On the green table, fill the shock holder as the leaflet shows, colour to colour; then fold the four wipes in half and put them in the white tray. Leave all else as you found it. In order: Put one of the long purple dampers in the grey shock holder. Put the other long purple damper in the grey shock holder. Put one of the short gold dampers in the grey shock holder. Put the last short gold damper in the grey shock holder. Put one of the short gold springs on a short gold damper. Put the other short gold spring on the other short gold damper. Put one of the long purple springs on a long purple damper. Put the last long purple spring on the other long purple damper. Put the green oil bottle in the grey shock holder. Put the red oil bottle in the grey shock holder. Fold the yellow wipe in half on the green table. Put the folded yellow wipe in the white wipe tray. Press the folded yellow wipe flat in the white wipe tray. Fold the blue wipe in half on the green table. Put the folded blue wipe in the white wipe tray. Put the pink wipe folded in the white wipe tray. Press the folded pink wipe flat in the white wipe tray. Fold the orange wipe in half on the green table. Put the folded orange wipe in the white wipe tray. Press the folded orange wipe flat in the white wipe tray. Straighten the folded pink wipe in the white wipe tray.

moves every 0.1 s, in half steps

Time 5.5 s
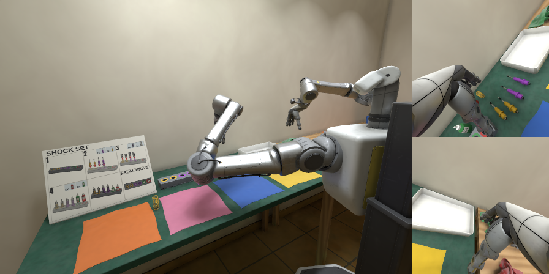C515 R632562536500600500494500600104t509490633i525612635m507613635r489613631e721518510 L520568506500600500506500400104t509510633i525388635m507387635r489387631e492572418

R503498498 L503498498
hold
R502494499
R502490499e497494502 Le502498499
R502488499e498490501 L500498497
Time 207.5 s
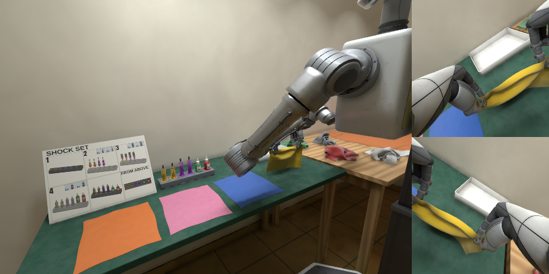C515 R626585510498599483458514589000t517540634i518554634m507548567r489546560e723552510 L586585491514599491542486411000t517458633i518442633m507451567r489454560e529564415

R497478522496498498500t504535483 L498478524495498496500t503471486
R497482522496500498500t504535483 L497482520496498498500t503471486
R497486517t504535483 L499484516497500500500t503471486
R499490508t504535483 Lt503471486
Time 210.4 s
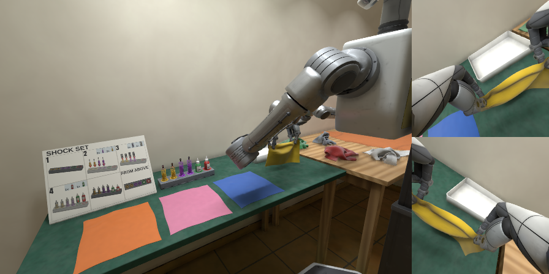C515 R627582522500598481457517588000t517540634i519554634m507548567r489546560e725545515 L588582502516598488543482412000t517458633i518442633m507451567r489454560e533562426

R512500536497500500500t504535483 L510500537499500498500t503471486
R511502542t504535483 L511502542t503471486
R509502546t504535483 L509504543500498500500t503471486
R509504546500498500500t504535483 L507504544500498500500t503471486
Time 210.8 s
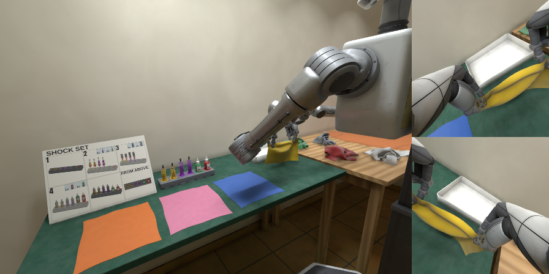C515 R629583531500598479456519588000t517540634i519554634m507548567r489546560e729541516 L590583512516598486544481412000t517458633i518442633m507451567r489454560e536560433

R504504546t504535483 L503504545499498498500t503471486
R499506546499500498500t504535483 L499504546t503471486e508484531
R496506545499500498500t504535483 L495508544t503471486e504482529
R490506544t504535483 L490508544500500500500t503471486
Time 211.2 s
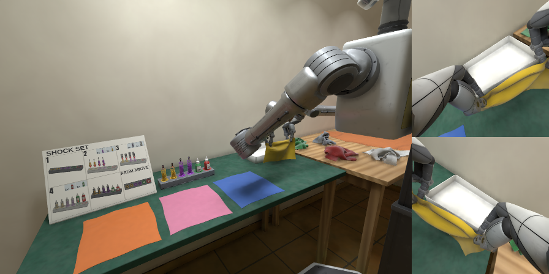C515 R629585542501598478456520587000t517540634i519554634m507548567r489546560e729539518 L590585522517597485544479413000t517458633i518442633m507451567r489454560e539557440

R487508544500500500500t504535483 L487510544499500498500t503471486
R486510542499500498500t504535483 L486512542t503471486
R485514541t504535483 L484516539499500498500t503471486
R484518539499500498500t504535483 L484518539t503471486
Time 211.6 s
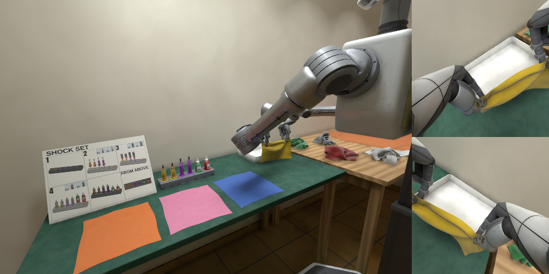C515 R626588552502597476456522587000t517540634i519554634m507548567r489546560e724538520 L587588532518597483544477413000t517458633i518442633m507451567r489454560e540554445

R483520537t504535483e472496513 L483518537t503471486
R483520537498500501500t504535483 L481520539500500500500t503471486
R481520539498500501500t504535483 L480520537499500498500t503471486
R480520537t504535483 L482520536t503471486
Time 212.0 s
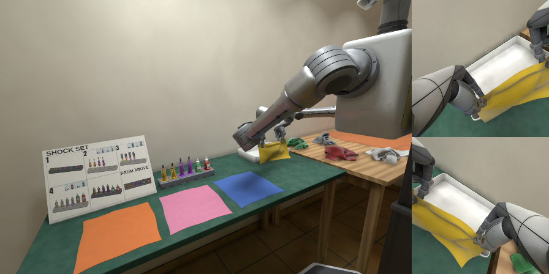C515 R622593561503597474456524586000t517540634i519554634m507548567r489546560e718538522 L583593541519596481544475414000t517458633i518442633m507451567r489454560e543552449

R480520534t504535483 L480522534t503471486
R480520534502500499500t504535483 L480522534t503471486
R480524534499502498500t504535483 L480522534500498500500t503471486
R480524534t504535483 L480524534t503471486
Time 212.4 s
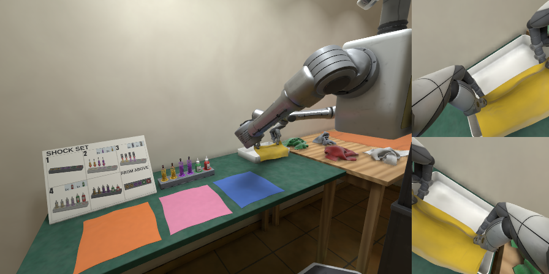C515 R618599569503596473457526586000t517540634i519554634m507548567r489546560e711539524 L579599549519596481544474414000t517458633i518442633m507451567r489454560e546550453

R480524534t504535483 L480524534500500500500t503471486
R482524533t504535483 L481526531t503471486
R482526530502500499500t504535483 L481526529502500499500t503471486
R483524527t504535483 L482524526t503471486
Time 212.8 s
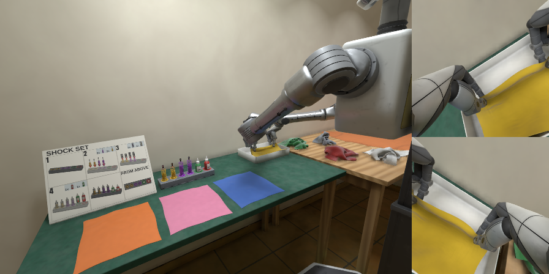C515 R614605577504596473457526586000t517540634i519554634m507548567r489546560e703540525 L575605557520596480544473414000t517458633i518442633m507451567r489454560e550547458

R486524525t504535483 L485524523t503471486
R487522519t504535483 L490522520t503471486
R490518517t504535483 L490518517t503471486
R492514513t504535483 L492514513t503471486
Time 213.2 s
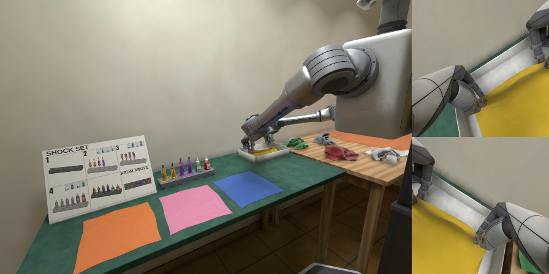C515 R612610582504596473457526586000t517540634i519554634m507548567r489546560e696541525 L573610562520596480544473414000t517458633i518442633m507451567r489454560e555545462

R493512510t504535483 L491512509t503471486
R493510508t504535483 L495510506t503471486
R496508505t504535483 L496506505t503471486
R498502501t504535483 L497502500t503471486
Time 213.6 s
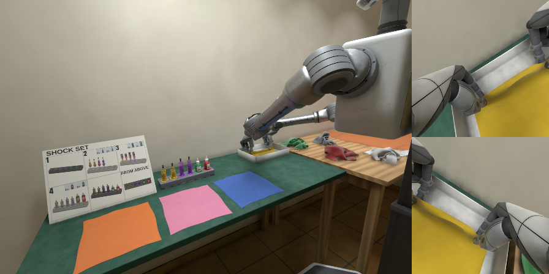C515 R611613584504596473457526586000t517540634i519554634m507548567r489546560e693542525 L572613564520596481544474414000t517458633i518442633m507451567r489454560e558544464

Rt504535483 Lt503471486
Rt504535483 Lt503471486
Rt504535483 Lt503471486
Rt504534484i505472484m500500501 Lt503472487i505527486m500500501
Rt502523491i503483492m500499504r500499503 Lt501482493i502516493m500500502r500501503
Rt500505498i499502499m500499505r500497507 Lt500498500i499500500m500502508r500502508
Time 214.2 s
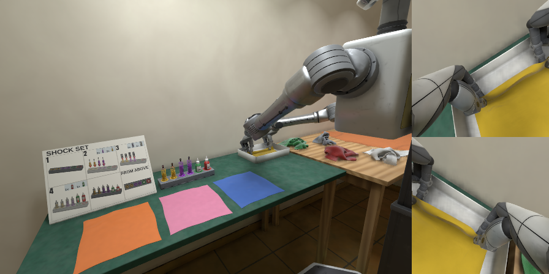C515 R611612584504596473457526586000t517540634i519554634m507548568r489546561e693542525 L572613564520596481544474414000t517459633i518443633m507451568r489454560e558544464

Rt499494500i498513501m500500507r500498507 Lt499507501i499490502m500501507
Rt499493500i498515501m500500506r500499506 Lt498508501i498489502r500501506
Rt499491501i498514502m500500503r500500505 Lt498510502i498489502m500500502r500501505
Rt499496501i499505501m500500502 Lt499504501i499496501m500500502
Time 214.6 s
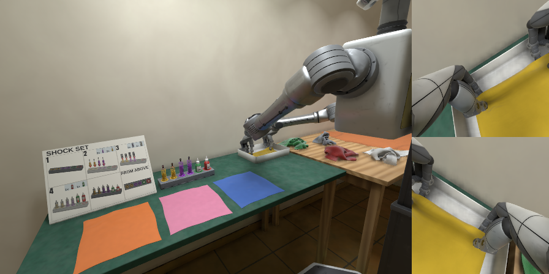C515 R611613584504596473457526586007t516534634i517567635m507547576r489544569e693542525 L572613564520596481544474414007t516466634i517434635m507452575r489456569e558544464

Rt500499500m500500502 Lm500500502
Rt500501500 Lm500500502
Rm500500502 Lt500499500m500500502
Rm500500502 Lm500500502
Rm500500502 Li500498500m500500502
Ri499502501 Lm500500502
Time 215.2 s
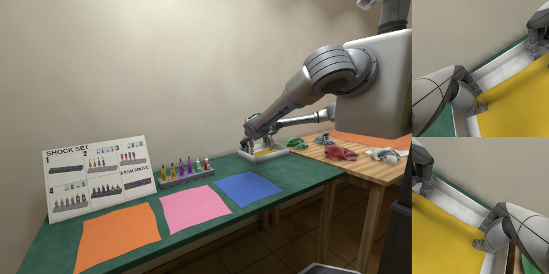C515 R611612584504596473457525586008t516533634i517567635m507547579r489544571e693542525 L572613564520596481544474414008t516467635i517433635m507453579r489457571e558544464

hold
hold
R498492501 L498492501
R496486505i499503500 L496486505i499498500
R496480505i500501500 L496480505i499500500
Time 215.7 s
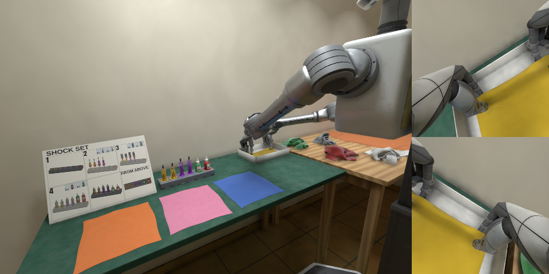C515 R611611585504596473457526586009t516533634i516569636m507547580r489544571e692541525 L571611565520596481544474414008t516467635i517431636m507453580r489457571e558543464

R496476501i500499500 L497476502i500501500
R499472496501500502500i500499500 L499472496501500502500e488488504
R503470490504500502500 L503470490504500502500
R507474485507500502500e524494502 L505472484507500502500
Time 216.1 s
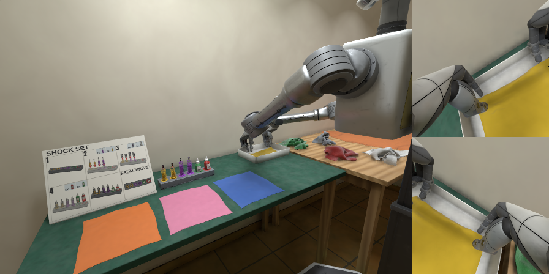C515 R610606585503597475457524587009t516533634i516568636m507547580r489544571e695540526 L571606565519597482544476414008t516467635i517432636m507453580r489457571e554542464

R507478480508498504500 L509476479508500504500
R511482477509500506500 L511484477509500506500
R509486479509500506500 L509488479508500504500
R509490481507500502500 L509492479507500502500
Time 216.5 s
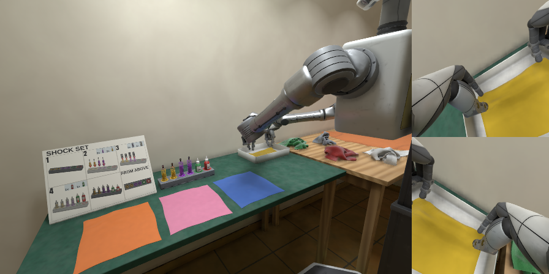C515 R612602581499598482456516588008t516533634i516568636m507547580r489544571e703540525 L573602561515598489545483412008t516467635i517432636m507453580r489457571e549546459

R505494484504500502500 L505492484507500502500
R503496490 L502496489
R499496496501500502500
hold
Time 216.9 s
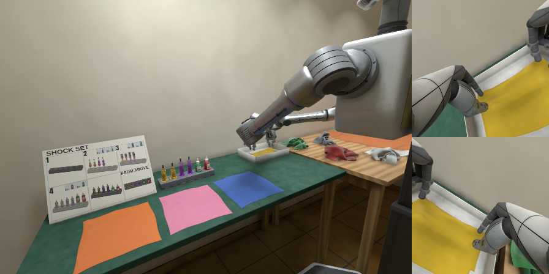C515 R613602579498599484455514589008t516533634i516568636m507547580r489544571e705541524 L574602559514599492545486412008t516467635i517432636m507453580r489457571e548548456

hold
R500498497
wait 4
R504500492
R507504485
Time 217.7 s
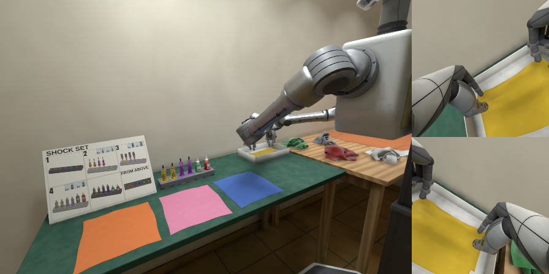C515 R613602579498599484455514588008t516533634i516568636m507547580r489544571e706541524 L574602559514599492545486412008t516467635i517432636m507453580r489457571e548548456

R507508482
R509510481
R509512481
R510514483
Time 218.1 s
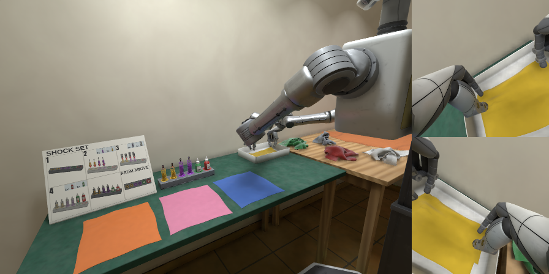C515 R615604575498599484455513589008t516533634i516568636m507547580r489544571e708543522 L574602559514599492545486412008t516467635i517432636m507453580r489457571e548548456

R508516484
R507518485
R503518488
R503518490
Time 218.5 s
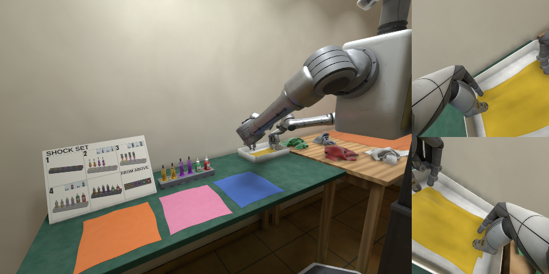C515 R617609573498599484455514588008t516533634i516568636m507547580r489544571e710546520 L574602559514599492545486412008t516467635i517432636m507453580r489457571e548548456

R502514493
R501512494
R499510496
R500506497
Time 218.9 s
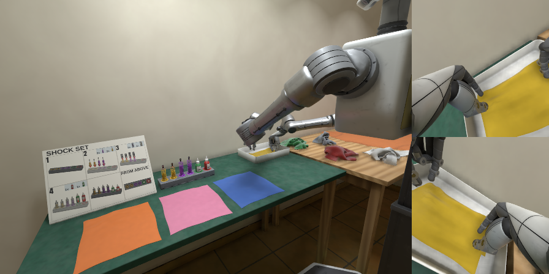C515 R617612572498599484455514588008t516533634i516568636m507547580r489544571e710548519 L574602559514599492545486412008t516467635i517432636m507453580r489457571e548548456

R500502497
hold
hold
R498500501
R496500505i500500499
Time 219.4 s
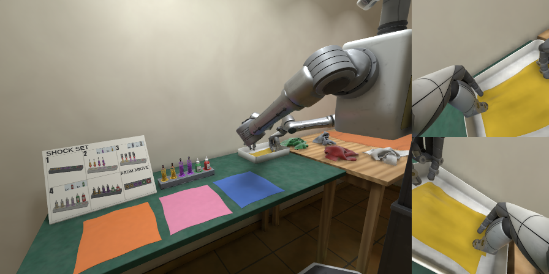C515 R617613572498599484455513588008t516533634i517567636m507547580r489544571e709548519 L574602559514599492545486412008t516467635i517432636m507453580r489457571e548548456

R496498508
R494498509
R493498510
R493496510i499503501
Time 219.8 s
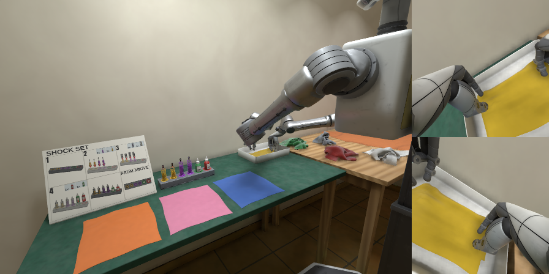C515 R616613575498599484455514588008t516533634i517566634m507547580r489544571e707547519 L574602559514599492545486412008t516467635i517432636m507453580r489457571e548548456

R494496509
R494498509
R494498509
R494498509
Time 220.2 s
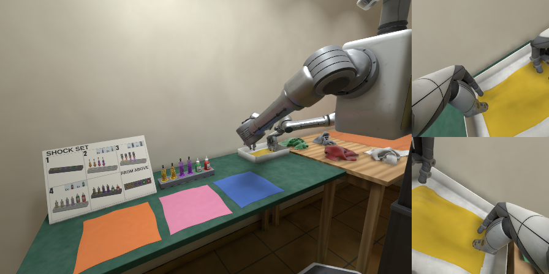C515 R615613577498599484455514588008t516533634i517567635m507547580r489544571e705547520 L574602559514599492545486412008t516467635i517432636m507453580r489457571e548548456

R494498509i499503501
R494498509
R496498508e486490508
R496500505
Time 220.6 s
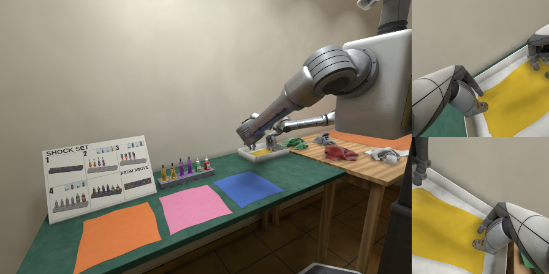C515 R614613580498599484455514588008t516533634i516567635m507547580r489544571e703546521 L574602559514599492545486412008t516467635i517432636m507453580r489457571e548548456

hold
hold
hold
L502502493
L505506489
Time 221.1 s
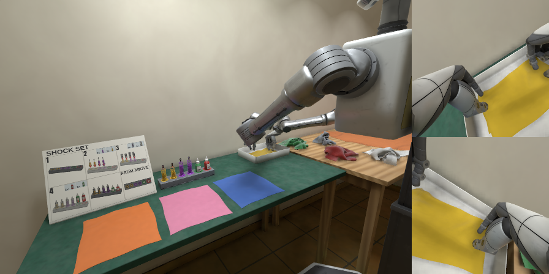C515 R614613580498599484455513589008t516533634i517567635m507547580r489544571e703545522 L574602559514599492545486412008t516467635i517432636m507453580r489457571e548548456

L507508485
Ri499504501 L508510484
L508514484
L508516484
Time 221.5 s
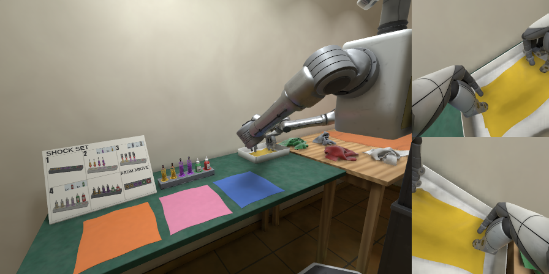C515 R614613580498599484455513589008t516533634i516567636m507547580r489544571e703545522 L576605556514599492545486412008t516467635i517432636m507453580r489457571e548551454

L508518484
L508520487
L505518489
L501516492
